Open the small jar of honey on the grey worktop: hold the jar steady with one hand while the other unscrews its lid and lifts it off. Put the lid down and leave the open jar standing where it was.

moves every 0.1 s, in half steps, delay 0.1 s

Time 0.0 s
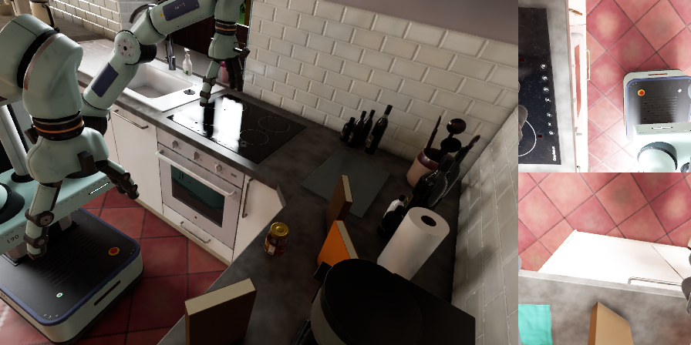C537 R437606349500600500549500587152t500408677i515590678m485590678e368583379 L486591478500600500451500413153t500592677i515409678m485409678e416572497

hold
R500496500e500496500 L500496500
R500486500e500486500 L500486500e500486500
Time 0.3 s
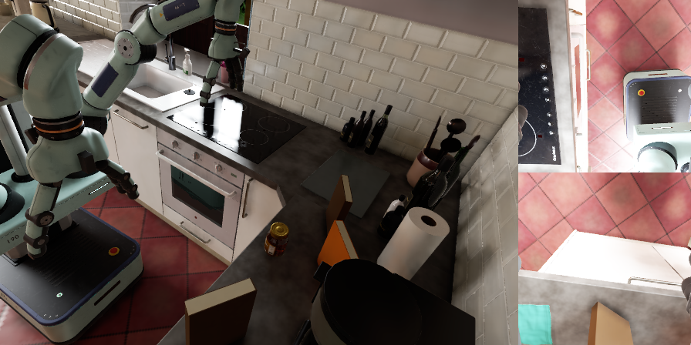C537 R437605349500600500548500587152t500408677i515590678m485590678e368582379 L486591478500600500452500413153t500592677i515409678m485409678e416571497

R500472500e500474500 L500474500e500474500
R500460500e503466500 L500460500e501464498
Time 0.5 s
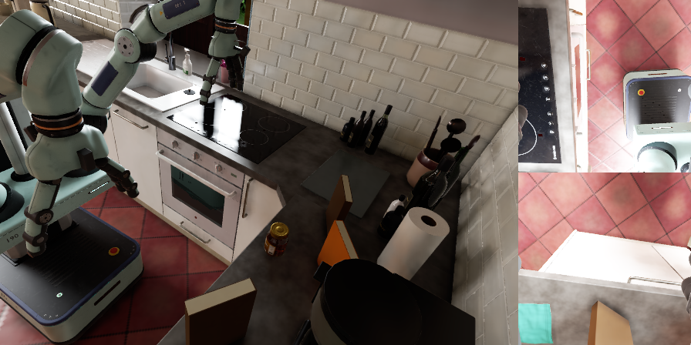C537 R437603350500600500549500587152t500408677i515590678m485590678e368580379 L486588478500600500452500413153t500592677i515409678m485409678e415569497

R500450500e509466501 L500450500e500458497
R500446500e512466501 L500444500e498454496
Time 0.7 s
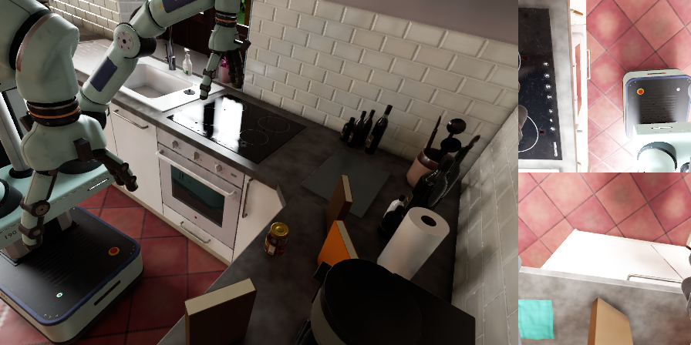C537 R437596350500600500549500587152t500408677i515590678m485590678e368576379 L486581478501600500451500413153t500592677i515409678m485409678e416564497

R500448500e506462502 L500446500e498454499
R500452500e502456501 L500450500e500456500
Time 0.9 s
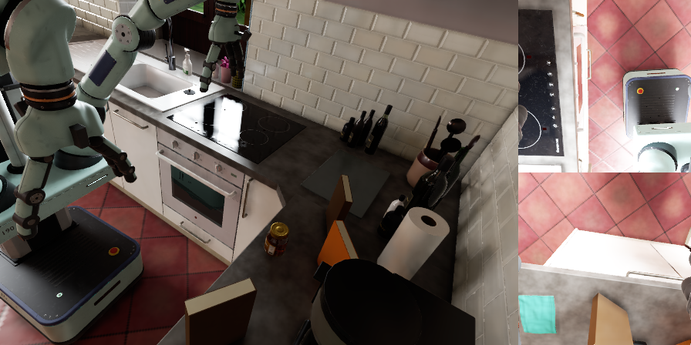C537 R437592350500600500549500587152t500408677i515590678m485590678e369572379 L486577478501600500452500413153t500592677i515409678m485409678e415559497

R501452498e500456500 L503450500e500456500
R501454498e499454502 L501452498e500456500
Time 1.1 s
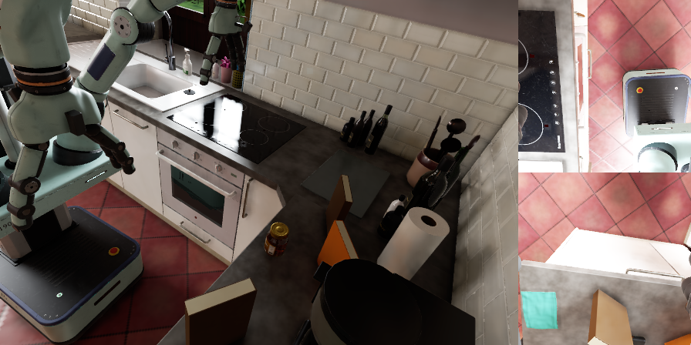C537 R437586350500600500548500587152t500408677i515590678m485590678e370567379 L486572478501600500452500413153t500592677i515409678m485409678e415554497

R500454500e497454500 L500454500e499456502
R500454500e497454500 L500454500e499456502
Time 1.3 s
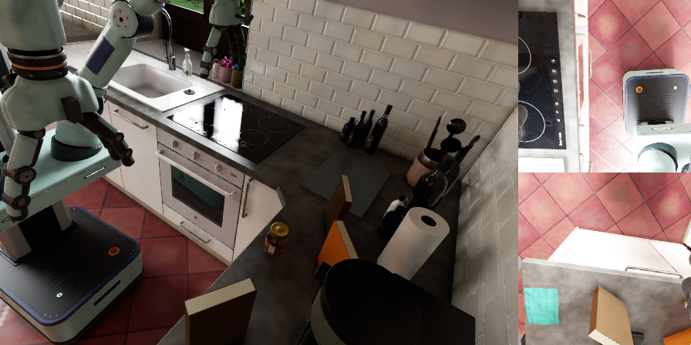C537 R437580350500600500549500587152t500408677i515590678m485590678e370562379 L486566478501600500452500413153t500592677i515409678m485409678e415549497

R500454500e498454499 L502452501e500456500
R501454498e500454500 L501450498e500456500
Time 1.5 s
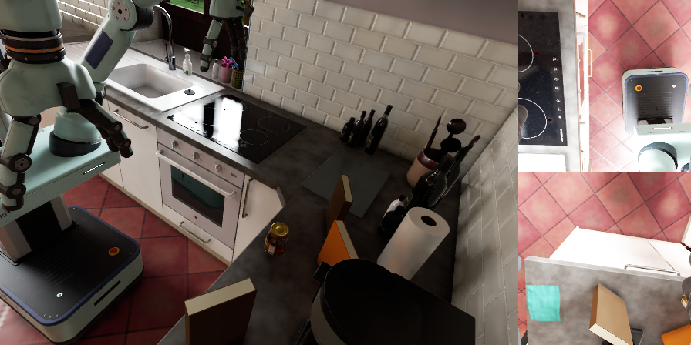C537 R437575350500600500549500587152t500408677i515590678m485590678e369557379 L486561478501600500452500413153t500592677i515409678m485409678e415544497

R501454498e497454500 L501452498e500456503
R502462501e490446500 L500460500e502458504
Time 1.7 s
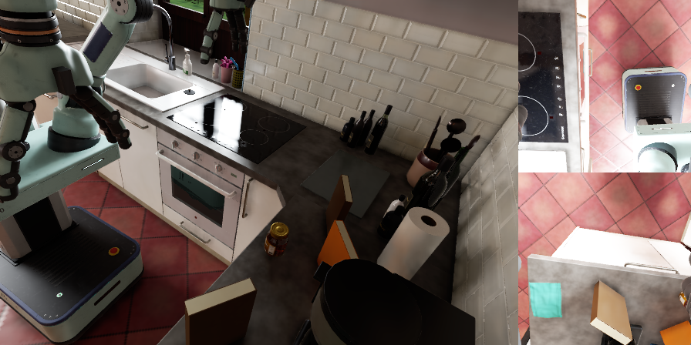C537 R437572349500600500548500587152t500408677i515590678m485590678e369552379 L486557478501600500451500413153t500592677i515409678m485409678e415539497

R502474501e484448498 L502474501e503464507
R500486500e491472499 L502488501e502482504
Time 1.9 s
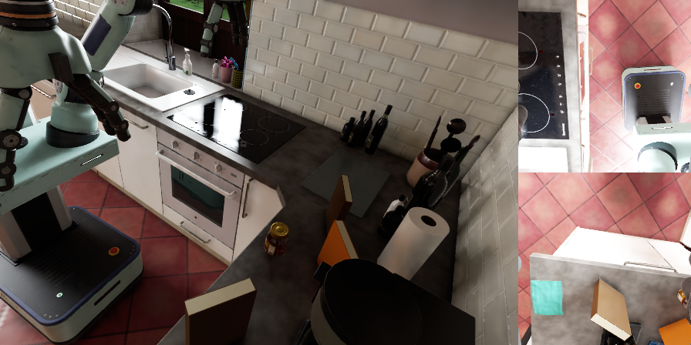C537 R437569350500600500548500587152t500408677i515590678m485590678e368546379 L486554478500600500452500413153t500592677i515409678m485409678e416534497

hold
hold
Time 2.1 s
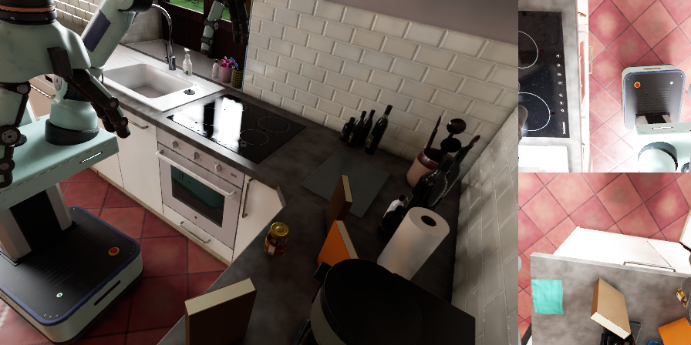C537 R437568349500600500548500587152t500408677i515590678m485590678e368545379 L487553478500600500452500413153t500592677i515409678m485409678e416534498

hold
L498498499
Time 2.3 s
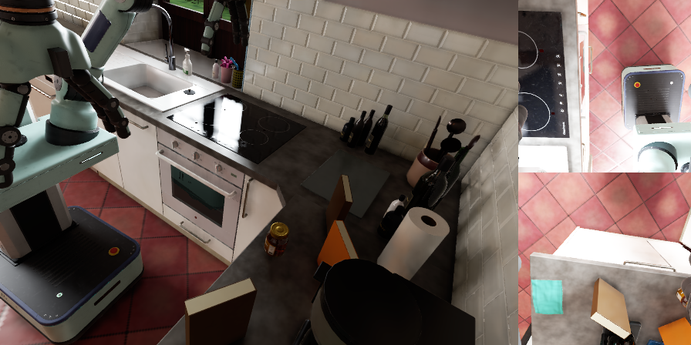C537 R437568350500600500549500587152t500408677i515590678m485590678e368545379 L486553478500600500452500413153t500592677i515409678m485409678e416534497

R500500500t500501500i500499500m500499500 Lt500499500i500501500m500501500
R503504502503502500500t500504500i500496500m500496500 L502504497t500495500i500505500m500505500
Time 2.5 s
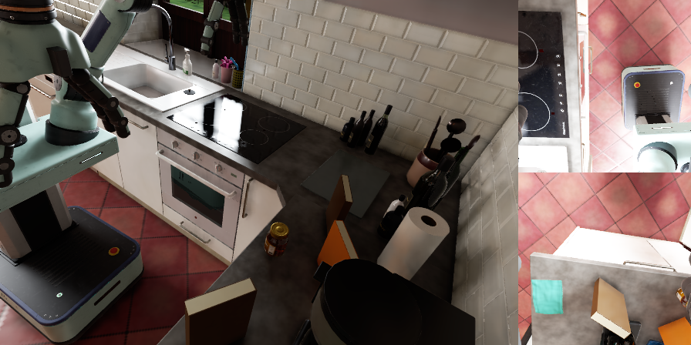C537 R437568350500600500549500587152t500409677i515589678m485589678e368545379 L486553478500600500452500413153t500591677i515410678m485410678e416534497

R505508506506506499500t500508500i500492500m500492500 L505508494498502499500t500492500i500508500m500508500
R512516511510510500500t500510500i500491500m500491500 L512514484495506496500t500490500i500510500m500510500
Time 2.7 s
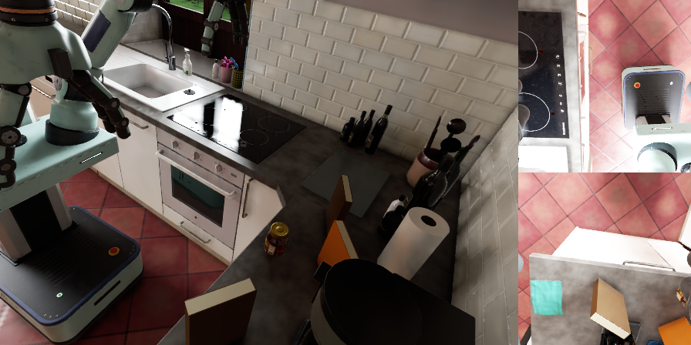C537 R438569350500600502550498586150t500413677i515585679m485585679e368546378 L487554477500600500451500413150t500587677i515415678m485415678e415534498

R518524516516514499500t500510500i500490500m500490500 L518520476492508494500t500490500i500510500m500510500
R528536515521520498500t500509500i500490500m500490500 L525528469490510493500t500491500i500510500m500510500
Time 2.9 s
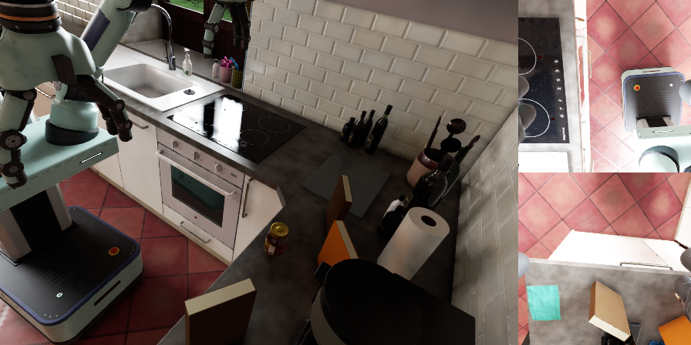C537 R440572352501600507555494584137t500420677i515579679m485579679e369548377 L489557475502600497448498414137t500580677i515421678m485422678e415533499

R533542516526524499500t500507499i500490499m500490499 L529532464490512493500t500493500i500510500m500510500
R535544513528526498500t500506499i500490499m500490499 L529534459489512492500t500494500i500510500m500510500
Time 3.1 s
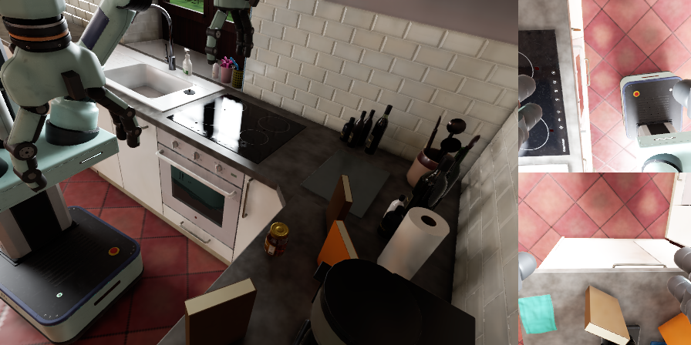C537 R444577355503598519564484575122t500426677i515570678m485570678e372552375 L493561470505600492444496417123t500574677i515429678m485429678e415533500

R538544513528526498500t500506500i500490500m500490500e520542472 L530536458487512491500t500494500i500511500m500511500
R539544511528526498500t500507500i500490500m500490500e508530471 L531536461487512491500t500494500i500511500m500511500
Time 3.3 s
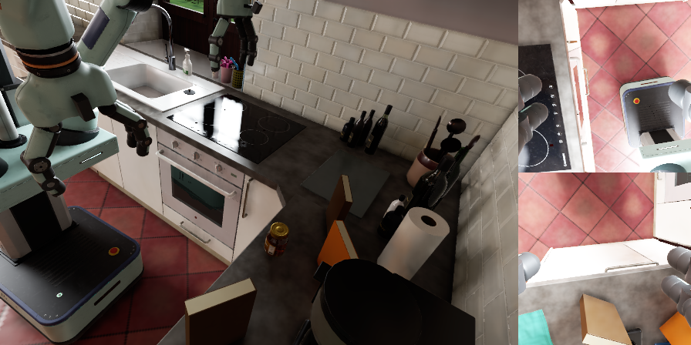C537 R449582356505596528571476567113t500429677i515565678m485565678e374556372 L496565465507599488440494420112t500570677i515436678m485436678e415533501

R539544511528526498500t500508500i500494500m500494500e495518472 L531536461487514491500t500493500i500511500m500511500
R539544508527526497500t500508500i500496500m500496500e491510469 L531538461487514491500t500492500i500510500m500510500
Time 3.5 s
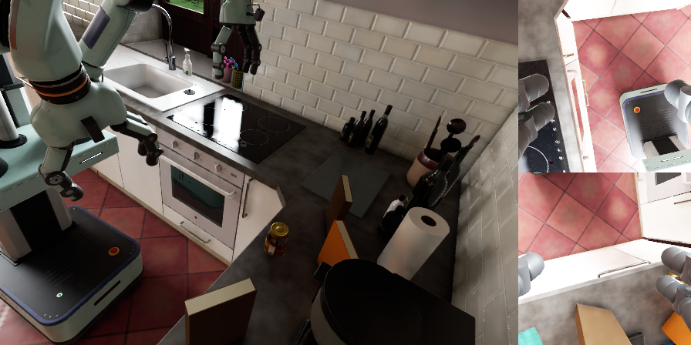C537 R453587357509592538577470557104t500434677i515560678m485560678e374558369 L499569461509598483436493424102t500566677i515442678m485442678e416533502

R540546509527526497500t500498500e486508468 L531540461487512491500t500492500i500504500m500504500
R540544509528526495500t500506501i500490500m500490500 L531538461487512491500t500491500i500504500m500504500
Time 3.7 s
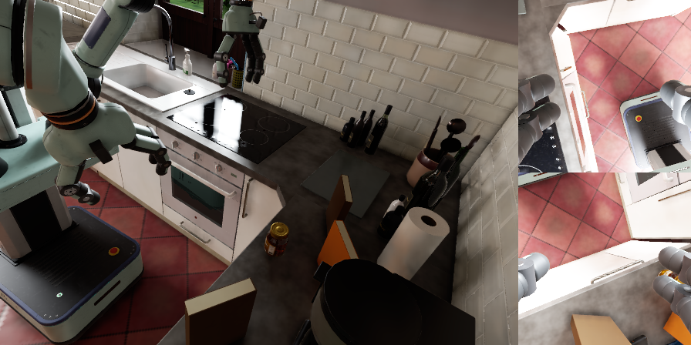C537 R457592359513588546581464546102t500435677i515559678m485559678e373560366 L503574456511597478432491427093t500561677i515446678m485446678e416534503

R540544509528526495500t500499500i500499500m500499500 L529538459490512490500t500495500i500500499m500500499
R540544509527528497500t500504500 L528540461490514490500i500506500m500506500
